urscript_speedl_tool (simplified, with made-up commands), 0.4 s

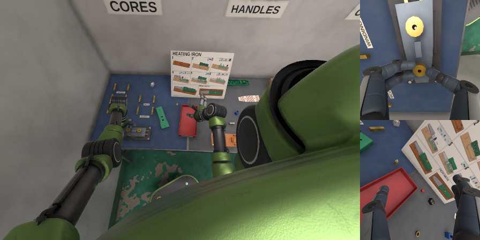R 94 793 497, -15 58 80, 59 -60 54, 126, tips 0 -75 146, 12 74 147, -12 74 147. L -327 897 376, 1 100 5, -23 5 -97, 16, tips 0 18 129, 12 -16 130, -12 -15 130. Base. Head -28 63. Camera 945, 0 89 45, 100 0 0

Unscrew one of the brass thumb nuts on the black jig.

right: speedl(in_tool([0.000, 0.000, 0.000, 0.00, 0.00, 0.00]), a=5)
right: rq_move(0)
right: set_thumb([0.000, 0.000, 0.000])
right: set_index([0.000, 0.000, 0.000])
right: set_middle([0.000, 0.000, 0.000])
left: speedl(in_tool([-0.002, 0.001, 0.000, 0.02, -0.09, -2.10]), a=5)
left: rq_move(252)
left: set_thumb([0.000, 0.000, 0.000])
left: set_index([0.000, 0.000, 0.000])
left: set_middle([0.000, 0.000, 0.000])
set_base([0.000, 0.000, 0.000])
set_head([0.00, 0.00])
